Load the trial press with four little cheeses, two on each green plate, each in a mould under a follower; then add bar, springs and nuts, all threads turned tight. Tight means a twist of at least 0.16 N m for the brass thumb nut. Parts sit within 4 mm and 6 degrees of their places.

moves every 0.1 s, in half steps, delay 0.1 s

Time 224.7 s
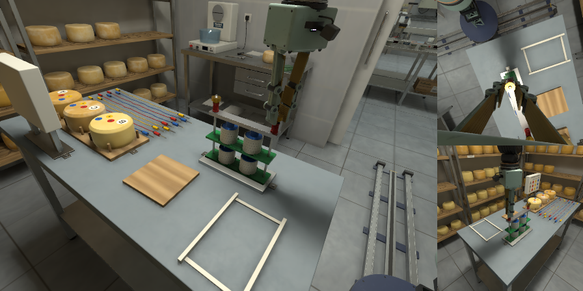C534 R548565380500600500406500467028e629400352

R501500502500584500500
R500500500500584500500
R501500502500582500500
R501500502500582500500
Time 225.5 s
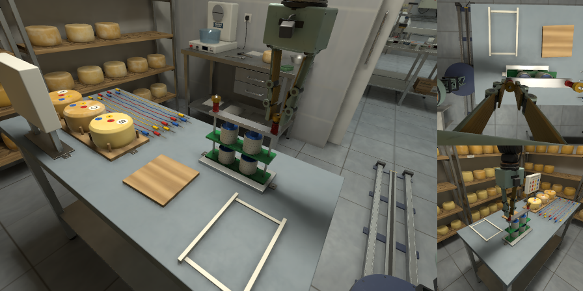C534 R547565380500600500437500577028e629400352

R502500501500582500500
R502500501500582500500
R502500499500582500500
R502500499500584500500
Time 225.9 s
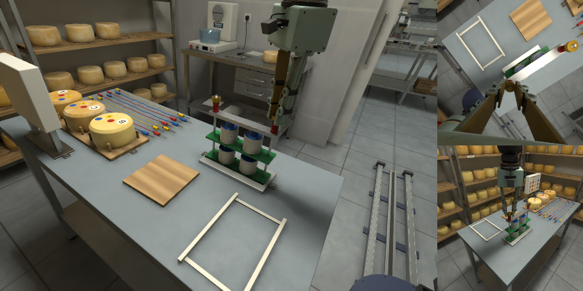C534 R547565380500600500484500599028e629400352

R502500499500584500500
R502500499500584500500
R502500499500582500500
R502500499500582500500
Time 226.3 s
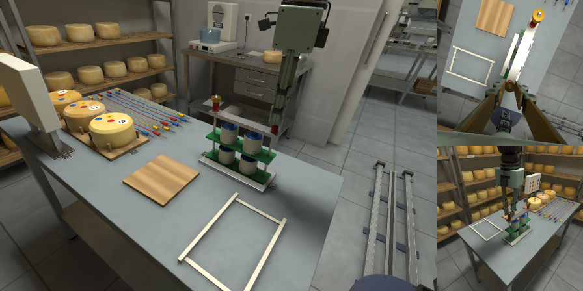C534 R547565380500600500551500586028e629400352

R502500499500582500500
R502500499500584500500
R502498499500584500500
R502498499500584500500
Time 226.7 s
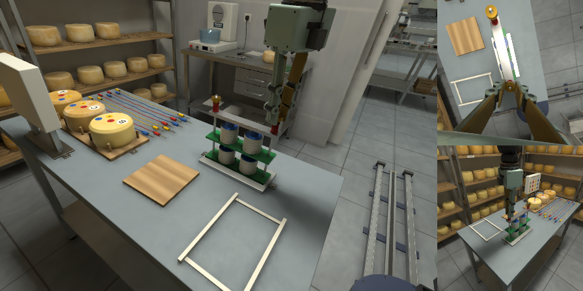C534 R548565380500600500587500549028e629400352

R502498499498582501500
R502498499500582500500
R502498499500584500500
R499498498500584500500
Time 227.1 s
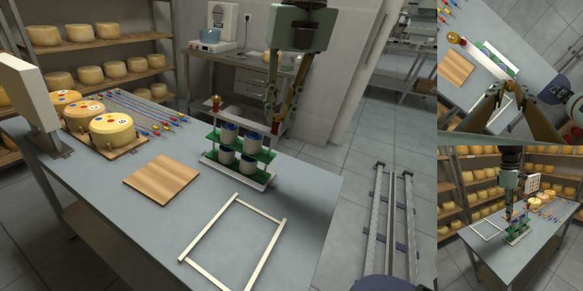C534 R548565380500600501598500483028e629400352

R500498500498582501500
R499498498501582502500
R500498500501584502500
R500498500500584500500
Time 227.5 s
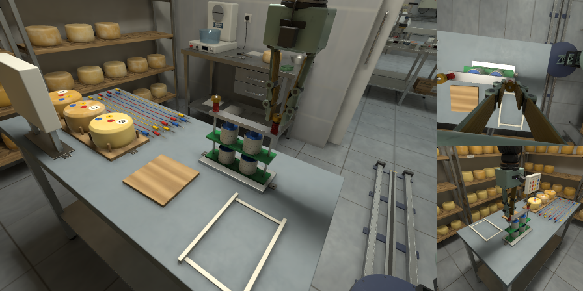C534 R548565380500600500576500435028e629400352

R500498500498584501500
R500498500501584502500
R500498500500582500500
R500498500500572500510
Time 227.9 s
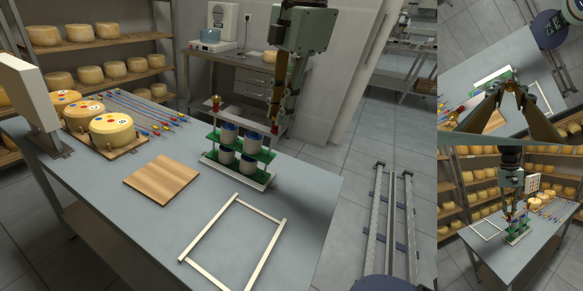C534 R548565380500600500517500401028e629400352

R500498500500542500500
hold
R500498500500502500500
hold
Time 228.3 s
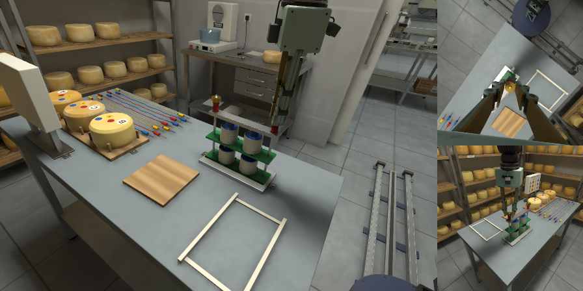C534 R548565380500600500491500400038e629400352

hold
R500500500500488500500
R500500500500458500500
R500500500500430500500
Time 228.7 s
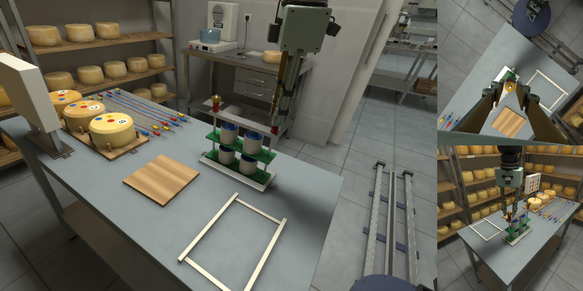C534 R548565380500600500497500400038e630400352

R500500500500418500500
R500500500500418500500
R500500500500418500500
R500500500500416500500
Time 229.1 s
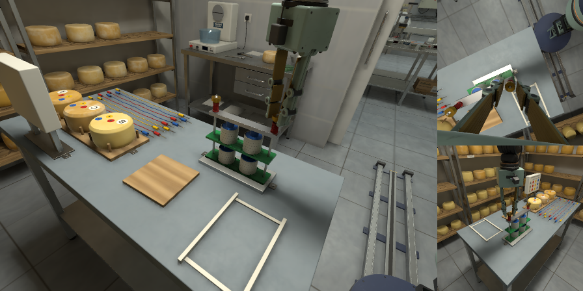C534 R548565380500600500546500411038e630400352

R500500500500416500500
R500500500500418500500
R500500500500418500500
R500500500500416500500
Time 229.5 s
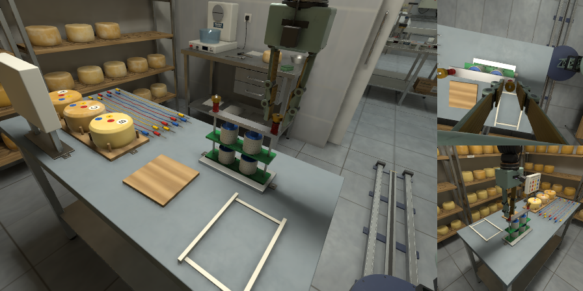C534 R548565380500600500589500454038e630399352

R500500500500416500500
R500500500500418500500
R500500500502418499500
R500500500502418499500
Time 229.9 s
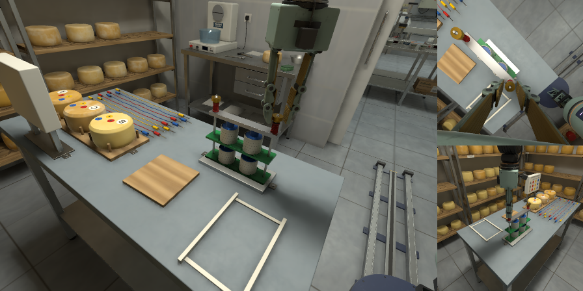C534 R548565380499600500598501520038e630399352

R500500500500416500500
R500500500499416498500
R500500500500418500500
R499500498500418500500
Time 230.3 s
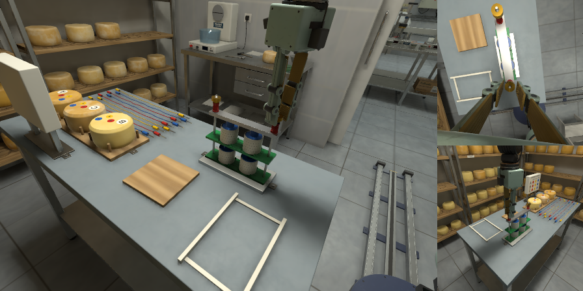C534 R548565380500600500568500573038e630400352

R500500500500418500500
R500500500500416500500
R500500500500418500500
R501500502500418500500
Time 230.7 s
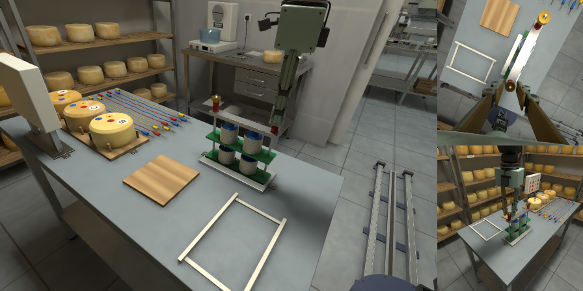C534 R548565380500600500522500598038e630400352

R498500501502416499500
R500500500502416499500
R501500498500418500500
R500500500500418500500
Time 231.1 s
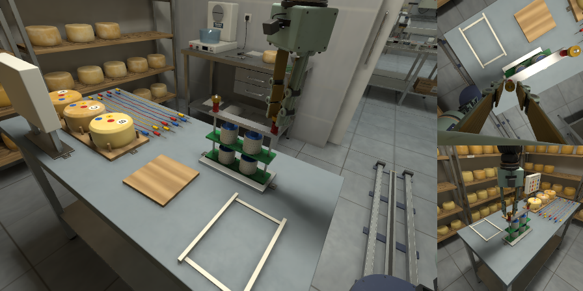C534 R548565380500600500455500589038e630400352

R500500500500416500500
R500500500500418500500
R501500502500418500500
R500500500500418500500
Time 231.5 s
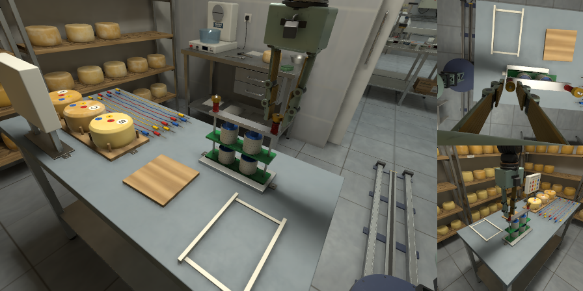C534 R548565380500600500416500554038e630400352

R500500500500416500500
R500500500500416500500
R500500500500416500500
R500500500500418500500
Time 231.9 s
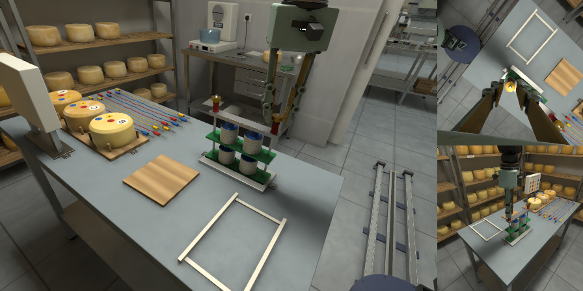C534 R548565380500600500401500489038e630400352

R500500500500418500500
R500500500500416500500
R500500500500416500500
R500500500500432500500
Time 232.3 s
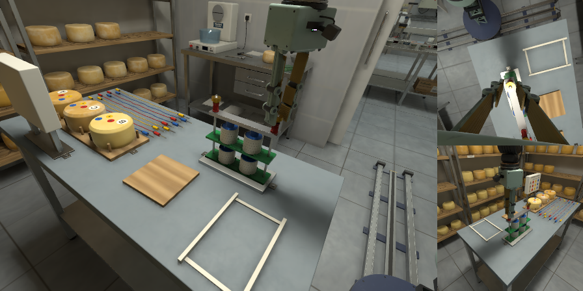C534 R548565380500600500425500434038e630400352

R500500500500466500500
R500500500500490500500
hold
R500500500500502500484
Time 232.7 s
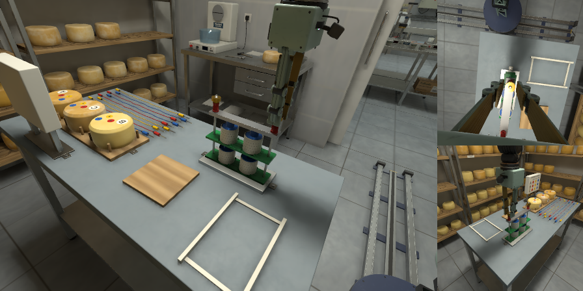C534 R548565380500600500443500418038e629400352

hold
R500500500
hold
hold
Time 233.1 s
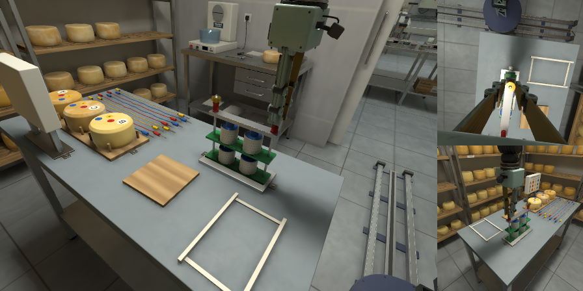C534 R548565380500600500442500419028e630400352

hold
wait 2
R500500500500534500500
R500500500500566500500
R500500500500582500500
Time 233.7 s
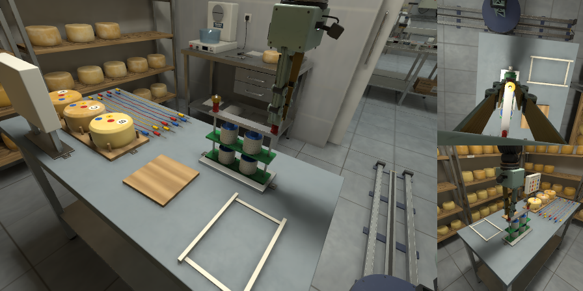C534 R548565380500600500430500429028e630400352

R500500500500584500500
R501500502500584500500
R501500502500582500500
R501500502500582500500
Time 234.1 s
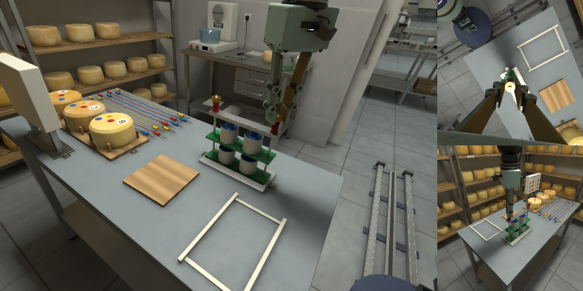C534 R548565380500600500403500475028e630400352

R500500500500584500500
R501500502500584500500
R501500502500584500500
R501500502500582500500
